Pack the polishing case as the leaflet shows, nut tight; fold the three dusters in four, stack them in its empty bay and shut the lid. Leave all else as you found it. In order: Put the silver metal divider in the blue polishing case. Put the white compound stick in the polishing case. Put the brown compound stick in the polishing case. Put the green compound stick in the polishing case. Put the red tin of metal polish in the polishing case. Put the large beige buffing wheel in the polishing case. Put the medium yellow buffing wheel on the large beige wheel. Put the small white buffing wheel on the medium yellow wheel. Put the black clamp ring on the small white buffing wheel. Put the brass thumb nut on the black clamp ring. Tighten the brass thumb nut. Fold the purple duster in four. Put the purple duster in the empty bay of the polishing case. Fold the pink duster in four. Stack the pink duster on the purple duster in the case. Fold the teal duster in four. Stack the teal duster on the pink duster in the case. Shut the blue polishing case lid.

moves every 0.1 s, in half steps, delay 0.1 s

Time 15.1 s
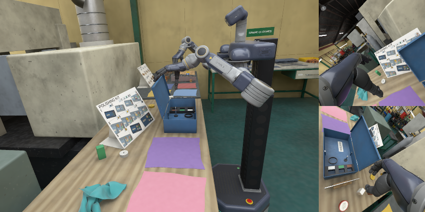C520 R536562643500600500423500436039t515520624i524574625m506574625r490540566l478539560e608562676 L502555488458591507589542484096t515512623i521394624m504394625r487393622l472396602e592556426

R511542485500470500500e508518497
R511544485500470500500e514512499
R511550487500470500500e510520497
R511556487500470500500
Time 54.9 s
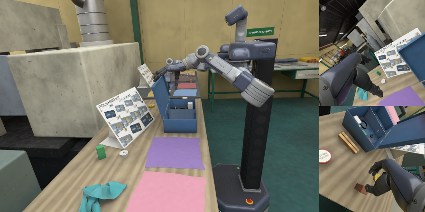C520 R508610667479595523491521403036t515521624i524572626m507572625r490540566l479539560e592566670 L502555488458591507589542484096t515512623i521394624m504394625r487393622l472396602e592556426

R456512533501498508500
R471520522
R483528511
R492530505
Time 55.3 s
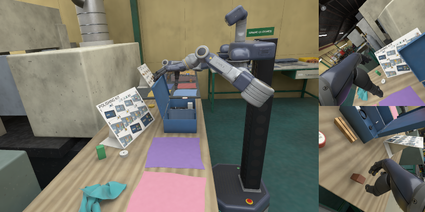C520 R498613674475594523491521403036t515521624i524572626m507572625r490540566l479539560e581564665 L502555488458591507589542484096t515512623i521394624m504394625r487393622l472396602e592556426

R498526502
R500514500
hold
R502498498
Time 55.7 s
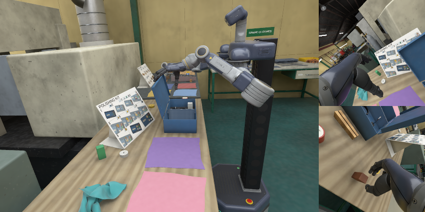C520 R496619675475594523491522403036t515521624i524572626m507572625r490540566l479539560e579565664 L502555488458591507589542484096t515512623i521394624m504394625r487393622l472396602e592556426

hold
R504500500t500496500i499504500m499504500
R502508500t500495500i499505500m499505500
R502516500t500496500
R502526498i500502500m500502500e496504496
